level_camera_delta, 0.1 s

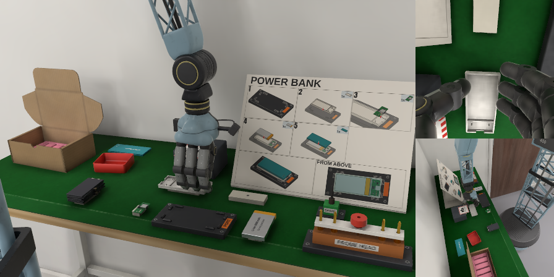R -43 494 983, -1 100 0, -38 0 -93, 39, tips 0 -33 176, 30 30 178, 0 30 178, -30 30 178. Camera 540, -2 37 93, 100 5 0

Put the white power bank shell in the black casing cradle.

R500504500500500500499t500500500i500500500
